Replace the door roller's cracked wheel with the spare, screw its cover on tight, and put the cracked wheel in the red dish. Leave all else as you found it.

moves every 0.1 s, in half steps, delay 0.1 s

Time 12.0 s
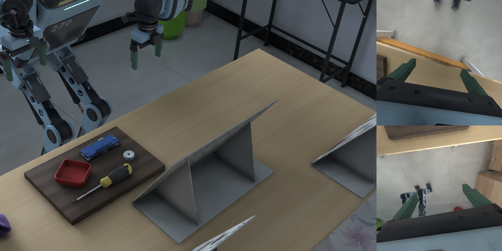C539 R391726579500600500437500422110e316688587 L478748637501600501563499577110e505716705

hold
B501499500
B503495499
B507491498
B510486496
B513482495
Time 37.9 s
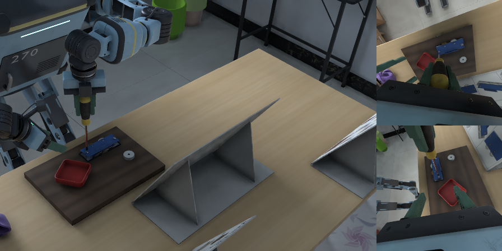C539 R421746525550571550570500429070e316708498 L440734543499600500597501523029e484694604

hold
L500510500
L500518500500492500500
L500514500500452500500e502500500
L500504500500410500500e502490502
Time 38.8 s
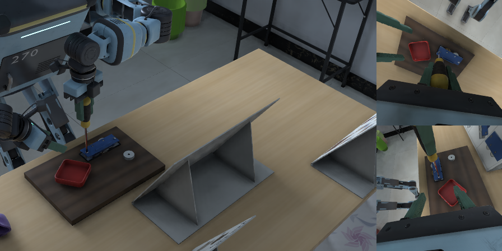C539 R421746525550571550571500429070e317708498 L439736542500600500542500591029e484693604

L500504500500386500500
L500504498500386502500
L500504498500386502500
L500504498500386500500
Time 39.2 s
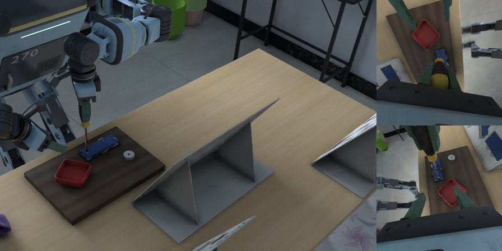C539 R421746525550571550571500429070e317708498 L439736542500600499457501590029e484692604

L500504498500386500500
L502504500500388502500e500490500
L502504500500386502500
L500504500500386500500
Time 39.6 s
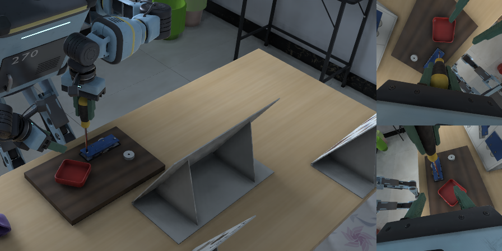C539 R421746525550571550571500429070e317709498 L440736542500600500401501515029e484690604

L500504500502384500500
L502504500502384502500
L502504500500386502500
L500504500500386500500
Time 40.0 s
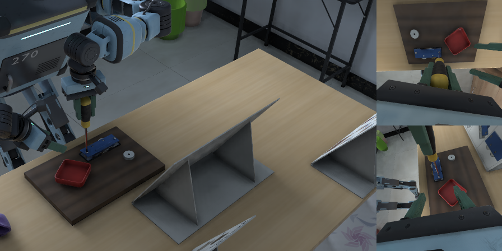C539 R421746525550571550571500429070e317709498 L440736542500600500418500442029e484688604

L500504500502386500500
L500504500502386500500
L500504502500386500500
L500502502500396500500e500482504
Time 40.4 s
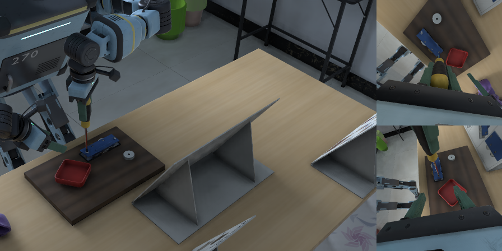C539 R421746525550571550571500429070e317709498 L440736542500600501492501400029e484686605

L500494500
L500486500500504500500
L500488500500556500500
L502492498500594500500
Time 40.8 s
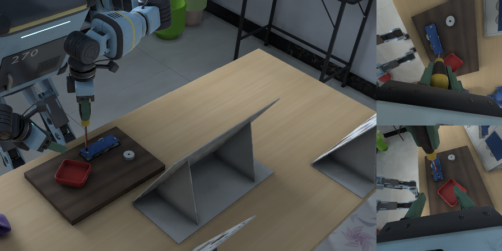C539 R421746525550571550571500429070e317708498 L440735542500600500516500401029e484683605

L500498498500608500500
L500500498498610500500
L500500500498610498500
L500498500500612498500
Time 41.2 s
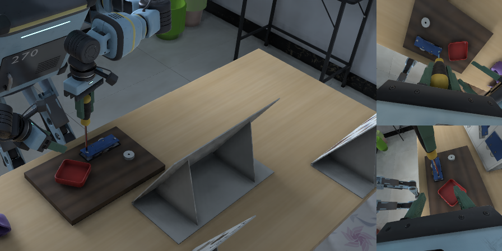C539 R421746525550571550571500429070e317708498 L440734542500600500439500421029e484686605

L498498500500610500500
L498500500500612500500
L500500500498612500500
L498500500498612500500
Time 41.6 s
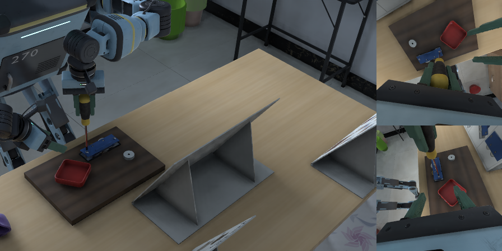C539 R421746525550571550571500429070e317708498 L440734542501600500400501506029e484689604

L498500500500610500500
L498500500500612498500
L500500500500612498500
L500500502500610500500
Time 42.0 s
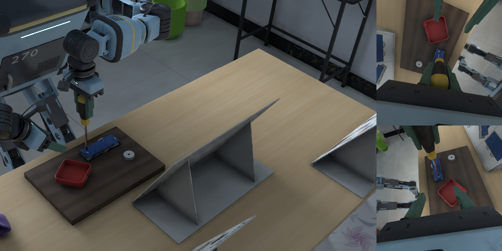C539 R421746525550571550571500429070e317708498 L439734542501600500430501572029e484690604

L500500502500612500500
L500498500498612500500
L500498500498612500500
L500500500500610500500
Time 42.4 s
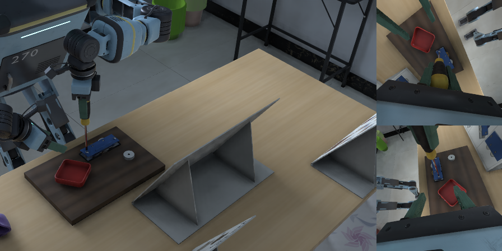C539 R421746525550571550571500429070e317708498 L439734542500600499509501600029e484692604

L500500502500612498500
L500500502500612498500
L500500500500612500500
L500500500500602500500
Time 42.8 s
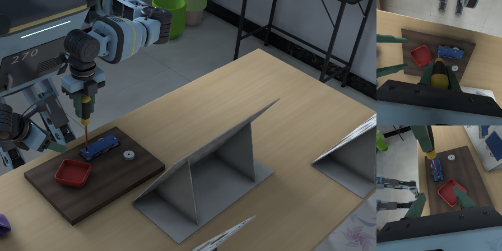C539 R421746525550571550571500429070e317708498 L439734543500600500581500558029e484694604

L502500500500562500500
L500500500500522500500
hold
hold
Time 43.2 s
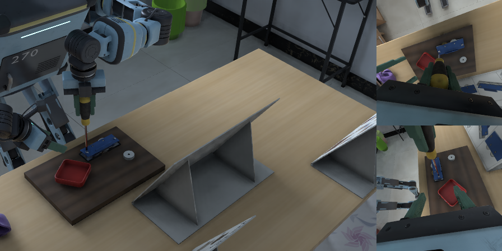C539 R421746525550571550571500429070e317708498 L439734542499600500597501523029e484694604

hold
L500510500
L500518500500492500500
L500514500500452500500
L500504500500410500500e502492502
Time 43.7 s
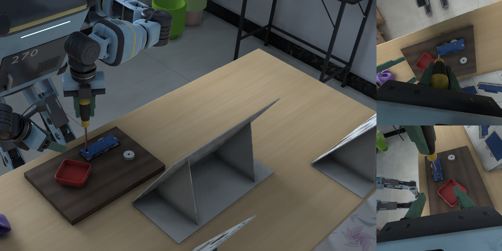C539 R421746525550571550571500429070e317708498 L439736542500600500597500525029e484695603

L500504500500390500500
L500504500500386502500
L500504498500384502500
L500504498502384502500
